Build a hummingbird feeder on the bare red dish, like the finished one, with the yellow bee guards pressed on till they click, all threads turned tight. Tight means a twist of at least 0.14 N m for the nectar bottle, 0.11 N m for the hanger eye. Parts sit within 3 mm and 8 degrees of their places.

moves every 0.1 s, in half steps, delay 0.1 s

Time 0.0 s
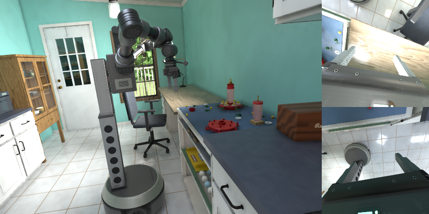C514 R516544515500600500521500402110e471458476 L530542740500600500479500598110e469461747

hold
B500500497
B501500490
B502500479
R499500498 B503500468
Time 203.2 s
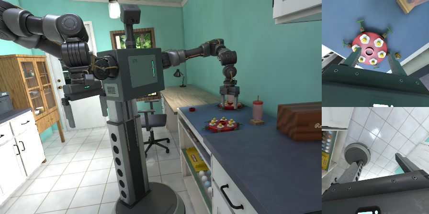C514 R438544398500600500436500423110e379457408 L604581528500600500558500419078e600489584

L606458513501468497500
L604460514499470498500
L601460513500470500500
L597464513502468499500
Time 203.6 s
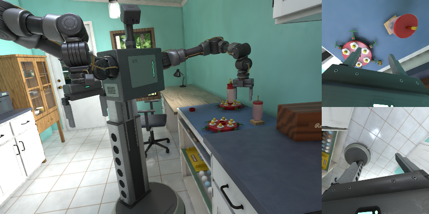C514 R438544398500600500436500423110e379457408 L626572531500600500575500434078e599486583

L589470510501468497500
L570480507501476497500
L555492507502484499500
L535504505
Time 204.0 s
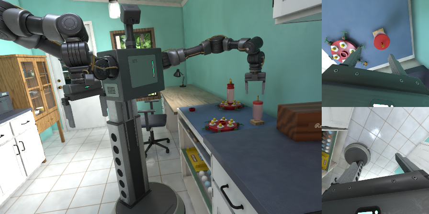C514 R438544398500600500436500423110e379457408 L644565533500600500587500452078e599485573

L520510502
L509510501499500498500
L503510501
hold
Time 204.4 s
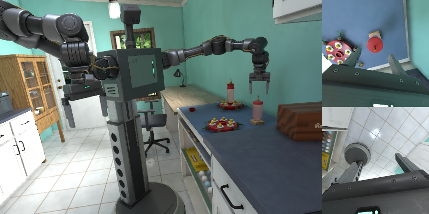C514 R438544398500600500436500423110e379457408 L650567534500600500589500454078e599487567

L500504500
hold
hold
hold
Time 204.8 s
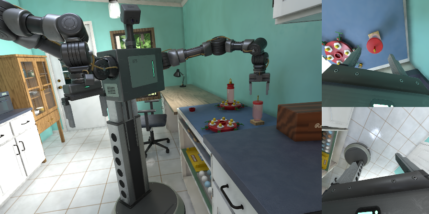C514 R438544398500600500436500423110e379457408 L650568534500600500589500454078e599487567

hold
L497516503
L498536505
L498552505
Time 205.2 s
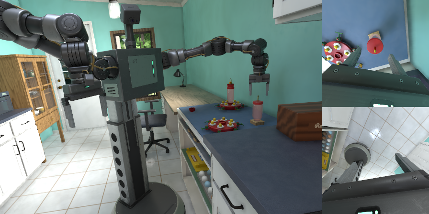C514 R438544398500600500436500423110e379457408 L649570534500600500589500454078e599488568

L500556504
L500558504
L501550502e504526498
L500536500e501516497
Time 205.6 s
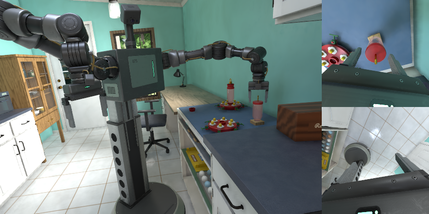C514 R438544398500600500436500423110e379457408 L649581535500600500589500454078e600494569

L500524500
hold
hold
L500500500500500500470
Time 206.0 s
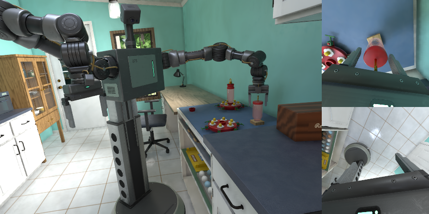C514 R438544398500600500436500423110e379457408 L649586535500600500589500454078e601497568

hold
hold
hold
hold
hold
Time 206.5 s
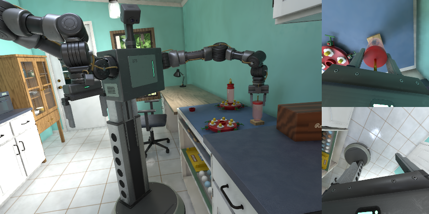C514 R438544398500600500436500423110e379457408 L649586535500600500589500454058e601497568

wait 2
L500480500
L498458501500498500500
L490430498500490500500
L476414495500480500500
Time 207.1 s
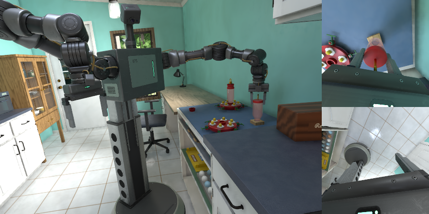C514 R438544398500600500436500423110e379457408 L649582535500600500589500455057e600495569

L450420491500472500500e493438540
L425442489500468500500e492440551
L406466488501466502500e492456551
L395482484501464502500e491468545
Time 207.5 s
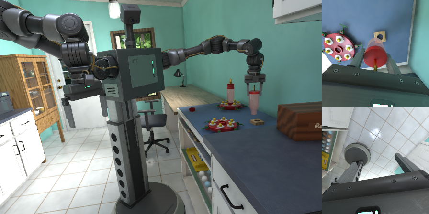C514 R438544398500600500436500423110e380457408 L640567533501600500596499471057e599483577

L393496483499466503500e493476534
L389502480499470503500e495486524
L387502481499470503500e497494514
L390502482501470502500e496484500
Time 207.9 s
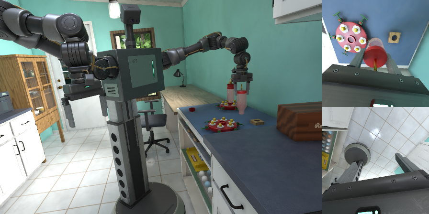C514 R438544398500600500436500423110e379457408 L619565530501600500600499495057e598478584

L397506483501470502500e496484491
L407510486501470502500e499490487
L425514487499478503500
L446518491499488503500
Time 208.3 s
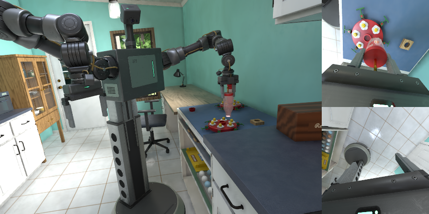C514 R438544398500600500436500423110e380457408 L597566526501600500599499517057e597476583

L465520495501494502500
L483518496500498500500
L493514499
L497510499
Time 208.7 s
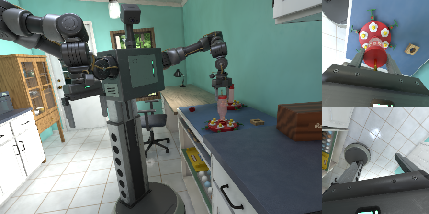C514 R438544398500600500436500423110e379457408 L590569525500600500597500523057e598477580

L500504500
L500502500
hold
hold
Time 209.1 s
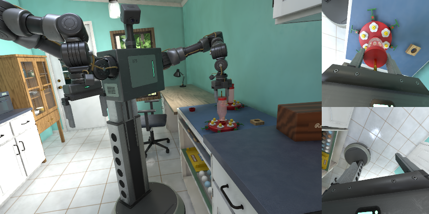C514 R438544398500600500436500423110e379457408 L589571525500600500597500523057e598478580

hold
L500500500
L500502500
L500506500
L500510500
L500510500
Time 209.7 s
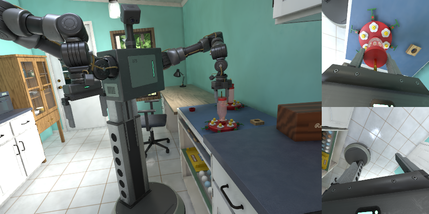C514 R438544398500600500436500423110e379457408 L589572525500600500597500523057e598479580

L500510500
L500512500
L500512500
L500510500
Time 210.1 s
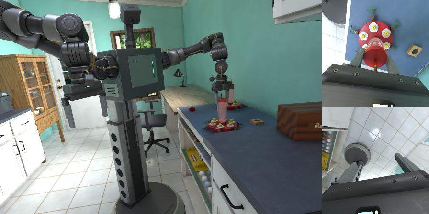C514 R438544398500600500436500423110e379457408 L589574525500600500597500523057e598480580

L500500500
hold
hold
hold
hold
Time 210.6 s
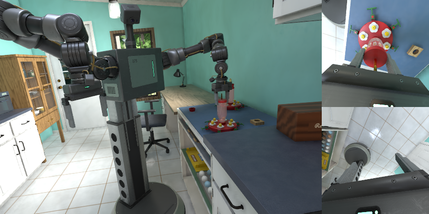C514 R438544398500600500436500423110e379457408 L589575524500600500597500523057e599481579

hold
L500504500
L500510500500508500500
L500510500500544500500
L500512500500582500500
L501512502500604500500e498496496
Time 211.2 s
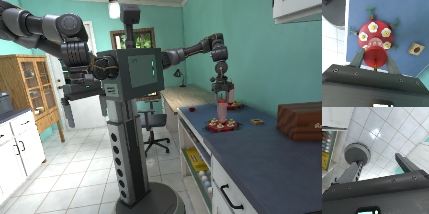C514 R437544398500600500436500423110e379457408 L589575524500600500599500511057e599481579

L501512502500610500500
L501512502500612500500
L501512502500612500500
L501512502500610500500e499496494
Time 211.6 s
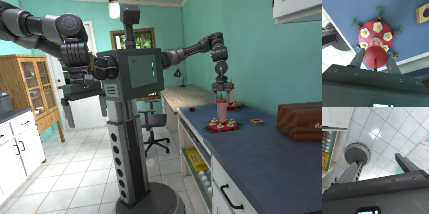C514 R437544398500600500436500423110e379457408 L589575524500600500580500440057e598480579

L500512500500608500500e499494494
L500512500500610500500e500498496
L500512500500610500500e500500496
L500512500500612500500e500498496
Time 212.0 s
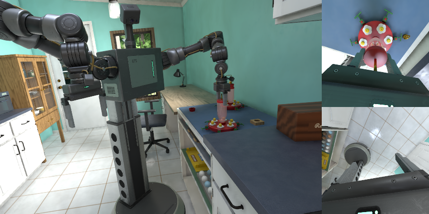C514 R437544398500600500436500423110e379457408 L589575525500600500515500401057e598478578

L500512500498610501500
L500512500498612501500e503518503
L500512500500610500500
L500512500498610501500
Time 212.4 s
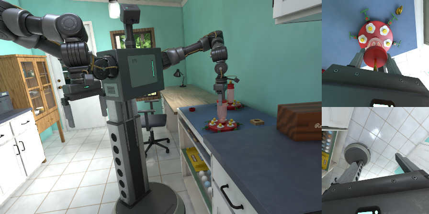C514 R437544398500600500436500423110e379457408 L589575525500600500440501420057e598478578

L500512500500610500500
L500512500500610500500
L500512500501610502500e499498494
L500512500501610502500e501506497
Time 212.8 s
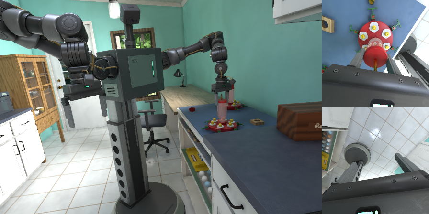C514 R437544398500600500436500423110e379457408 L589575525501600500401500485057e598478578

L500512500500612500500e504518498
L500512500500610500500e504516498
L500512500501612502500e501502497
L500512500500610500500
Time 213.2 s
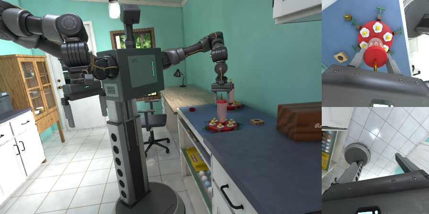C514 R438544398500600500436500423110e379457408 L589575525500600500419500559057e598479578

L498512501500610500500
L500512500500610500500
L500512500500604500500e499496492
L498512501500568500500
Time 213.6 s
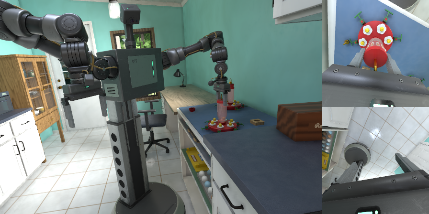C514 R437544398500600500436500423110e379457408 L589575525500600500484500599057e598478578

hold
L498510501501506502500
hold
hold
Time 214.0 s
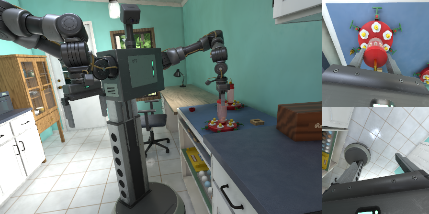C514 R438544398500600500436500423110e379457408 L589576524500600500514500599057e598477578

L498504501
L498500501500500500514
hold
hold
hold
